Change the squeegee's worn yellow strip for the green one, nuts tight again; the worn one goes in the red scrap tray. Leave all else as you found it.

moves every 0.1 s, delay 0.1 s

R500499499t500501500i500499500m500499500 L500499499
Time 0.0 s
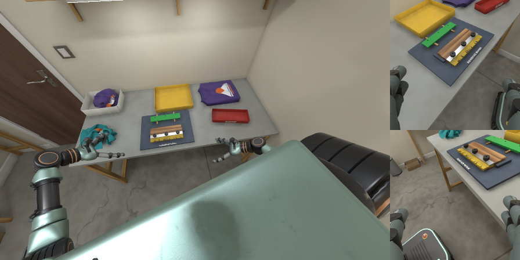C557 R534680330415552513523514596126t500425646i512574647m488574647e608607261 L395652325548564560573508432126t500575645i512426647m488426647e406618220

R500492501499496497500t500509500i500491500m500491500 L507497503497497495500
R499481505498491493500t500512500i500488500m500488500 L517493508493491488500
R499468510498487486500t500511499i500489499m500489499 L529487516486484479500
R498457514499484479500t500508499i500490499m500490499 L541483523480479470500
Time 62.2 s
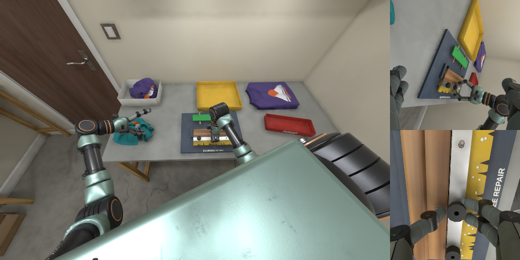C557 R529672348500600500506500400025t500478646i512521647m488521646e564627278 L437635349570550551541414530126t500575645i512426647m488426647e429619247

R501499499500557500500
R501499499500557500500t500499500
R501499498500558500500
R501499498500558500500
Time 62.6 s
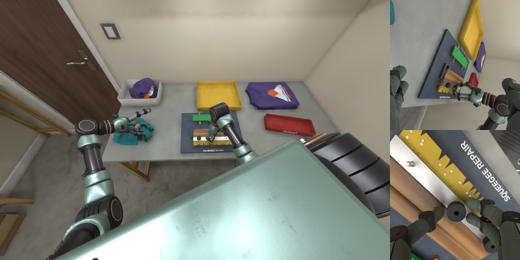C557 R529672348500600500422500437029t500476646i512523647m488523646e564627278 L437635349570550551541414530126t500575645i512426647m488426647e429619247

R501499498500558500500
R500499498500557500500
R500499498500557500500
R500499498500558500500
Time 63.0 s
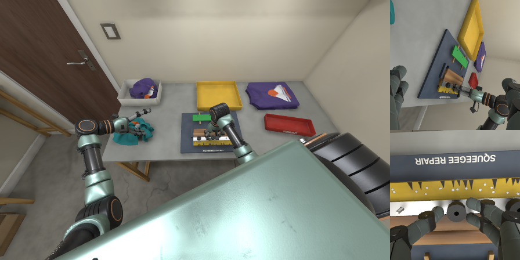C557 R529672348500600500402500518030t500476646i512523647m488523646e564627277 L437635349570550551541414530126t500575645i512426647m488426647e429619247

R500499498500557500500
R500499498500557500500
R499499498501557500500
R499499499501558500500
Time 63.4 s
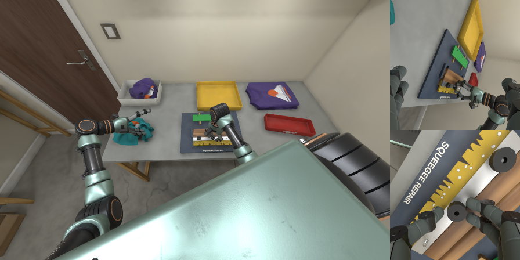C557 R529672347500600500440500580030t500476646i512523647m488523646e564627277 L437635349570550551541414530126t500575645i512426647m488426647e429619247

R499500499500557500500
R499500499500557500500
R499499499500557500500
R499499500500557500500
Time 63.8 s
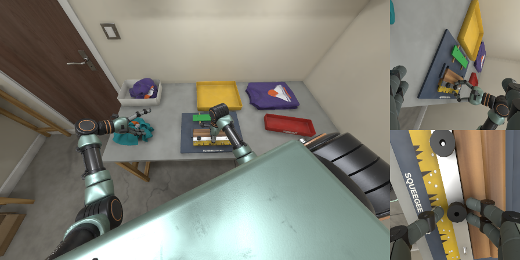C557 R528672347500600500522500598030t500476646i512523647m488523646e564627277 L437635349570550551541414530126t500575645i512426647m488426647e429619247

R500499500500557500500
R500499500501557500500
R500499500501558500500
R499499499500558500500t500503500i500497500m500499501
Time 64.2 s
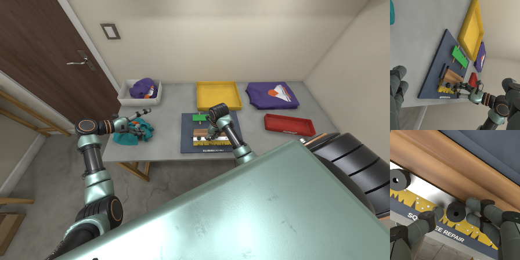C557 R528672348500600500592500539030t500476646i512523647m488523646e563627277 L437635349570550551541414530126t500575645i512426647m488426647e429619247

R500499500500558500500t500505500i500494500m500496501
R500499500500556500500t500505500
R500499500500540500500t500505500i500495500m500494500
R500499499500518500500t500506498i500495498m500494498
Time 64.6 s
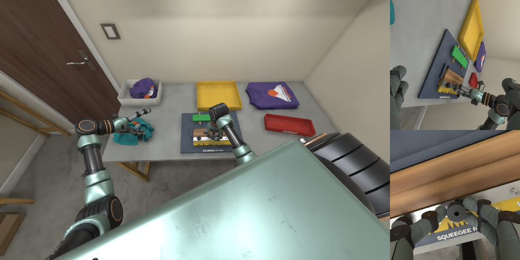C557 R528672348500600500594500465020t500481646i512518647m488519647e563627278 L437635349570550551541414530126t500575645i512426647m488426647e429619247

Rt500518492i500485494m500485494
R500499499500499500500t500526486i500479490m500479490
R500499499500483500500t500524488i500481492m500482492
R500498498501460500500i500481492m500482493
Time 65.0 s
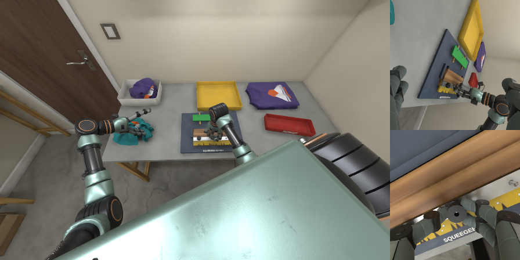C557 R528673348500600499595500470015t500484644i512516646m488516646e563627277 L437635349570550551541414530126t500575645i512426647m488426647e429619247

R500498498501446500500t500524488i500480492m500481493
R501498498500442500500t500519491i500484494m500485495
R501498498500442500500
R501498498500442500500i500485494m500486494
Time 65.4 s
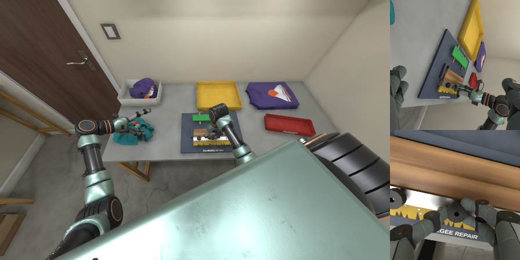C557 R528673347500600500592500540015t500484644i512516646m488516646e563627277 L437635349570550551541414530126t500575645i512426647m488426647e429619247

R501498498500443500500t500521491i500483494m500484494
R501498499500443500500
R501498499500441500500
R501498499500443500500
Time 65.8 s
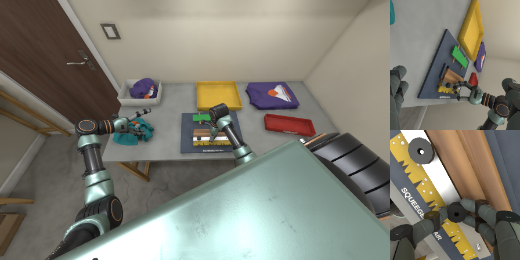C557 R528672347500600500530500595015t500484645i512515646m488516646e564627277 L437635349570550551541414530126t500575645i512426647m488426647e429619247

R501498499500443500500t500517492i500486494m500487495
R501499499500442500500t500516493i500487495m500488496
R501499500500443500500t500514494i500488495m500490496
R501498500500443500500i500489495
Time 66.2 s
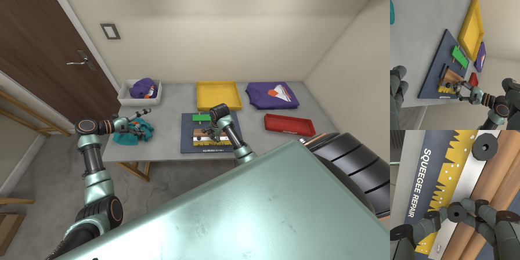C557 R529672347500600500447500585015t500484645i512516646m488516646e564627277 L437635349570550551541414530126t500575645i512426647m488426647e429619247

R501498500500443500500t500513495i500489496
R500498500500442500500
R500498500500443500500t500516493i500487495m500488496
R500499500500443500500
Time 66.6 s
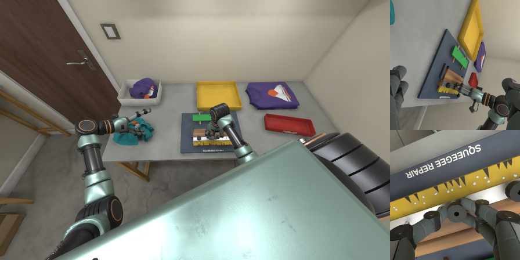C557 R529672348500600500401500517016t500483645i512516646m488517646e565627277 L437635349570550551541414530126t500575645i512426647m488426647e429619247

R500498500500442500500t500514494i500489496m500490497
R499498500500442500500t500512495i500490496m500492497
R499499500500442500500
R499498499501443500500m500491497
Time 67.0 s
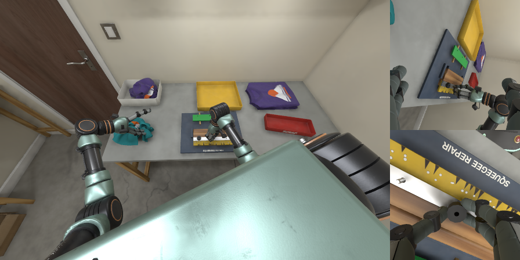C557 R529672348500600500430500428016t500483645i512516646m488517646e564627278 L437635349570550551541414530126t500575645i512426647m488426647e429619247

R499498499501442500500
R499498499500442500500t500513494i500489496m500490496
R499498499500443500500
R499496499500455500500t500515494i500488496m500489496
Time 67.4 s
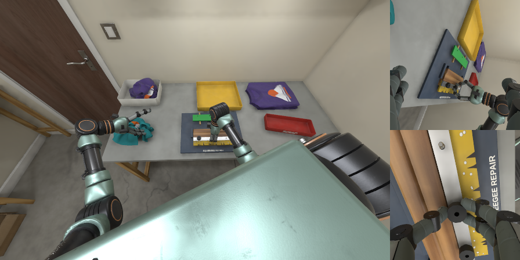C557 R529672348500600500498500400015t500484645i512516646m488517646e564627278 L437635349570550551541414530126t500575645i512426647m488426647e429619247

R500494499500478500500t500518492i500485494m500486495
R500493499t500521490i500483493m500484494
hold
Rt500520491
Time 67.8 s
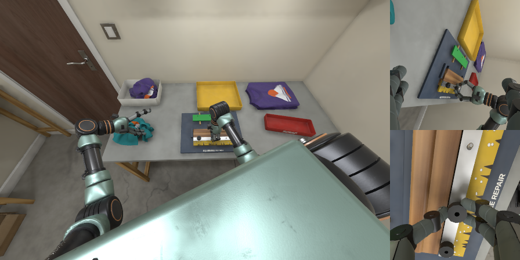C557 R528670348500600500528500404015t500484644i512516646m488517646e564627278 L437635349570550551541414530126t500575645i512426647m488426647e429619247

Rt500519491m500485494
hold
R502495498500503500500
R506488496500508500500
R513487492500520500500
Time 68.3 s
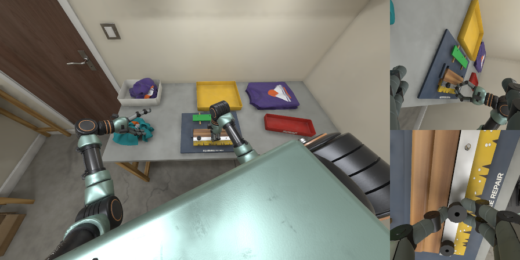C557 R529669348500600500524500403015t500484644i512516646m488517646e564626278 L437635349570550551541414530126t500575645i512426647m488426647e429619247

R521494486500536500500
R527499483500546500500
R528500483500549500500
R527501483500548500500
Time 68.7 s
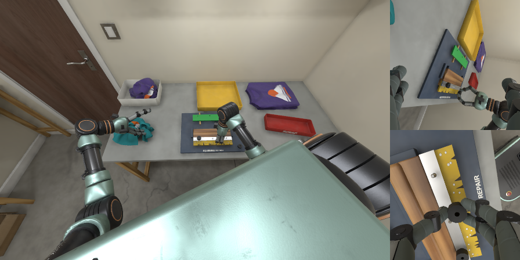C557 R540667342500600500462500407015t500484644i512516646m488517646e581623275 L437635349570550551541414530126t500575645i512426647m488426647e429619248

R527501483500548500500
R527502483500548500500
R524505484499545500500
R520511487499539500500
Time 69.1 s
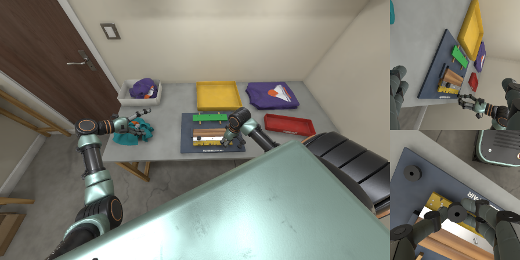C557 R551668335500600500412500453015t500484644i512516646m488517646e599613272 L437635349570550551541414530126t500575645i512426647m488426647e429619248

R513519492500524500500
R505524496
R500521498
R499513498t500515494i500487495m500488496
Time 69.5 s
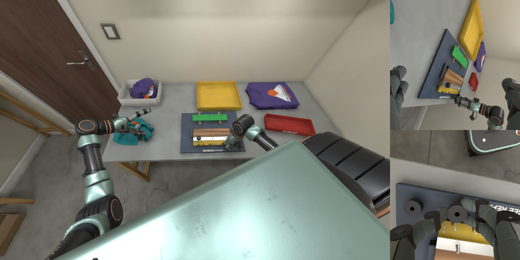C557 R554678333500600500404500473015t500484644i512516646m488517646e600613268 L437635349570550551541414530126t500575645i512426647m488426647e429619248

R500506499t500505498i500495499m500496499
Rt500499500i500501500m500501500
Rt500498500i500502500m500502500
Rt500497500i500503500m500503500
